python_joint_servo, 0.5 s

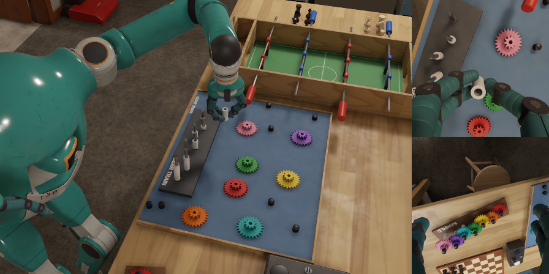R joints 125 110 -53 133 130 -91 -38, 333 -250 251, 16 23 -96, -17 96 20, 126, tips 0 -75 146, 12 74 147, -12 74 147. L joints 95 95 -48 120 -78 109 87, 412 358 138, -7 19 -98, 81 58 6, 6, tips 0 12 145, 12 -10 146, -12 -12 146. Torso joints 362. Base. Camera 855 -462 952, -38 61 -70, 85 53 0
right.servo_j([2.173, 1.923, -0.928, 2.327, 2.268, -1.593, -0.661])
right.gripper.move(0.126)
right.move_thumb(0.000, -0.075, 0.146)
right.move_index(0.012, 0.074, 0.147)
right.move_middle(-0.012, 0.074, 0.147)
left.servo_j([1.654, 1.662, -0.833, 2.091, -1.362, 1.903, 1.514])
left.gripper.move(0.006)
left.move_thumb(0.000, 0.012, 0.145)
left.move_index(0.012, -0.010, 0.146)
left.move_middle(-0.012, -0.012, 0.146)
torso.move(0.362)
base.move(0.000, 0.000, 0.000)

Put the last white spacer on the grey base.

right.servo_j([2.173, 1.923, -0.929, 2.329, 2.267, -1.591, -0.661])
left.servo_j([1.802, 1.526, -0.884, 2.302, -1.205, 1.883, 1.896])
left.gripper.move(0.000)
left.move_thumb(0.000, 0.009, 0.144)
left.move_index(0.012, -0.008, 0.145)
left.move_middle(-0.012, -0.010, 0.146)
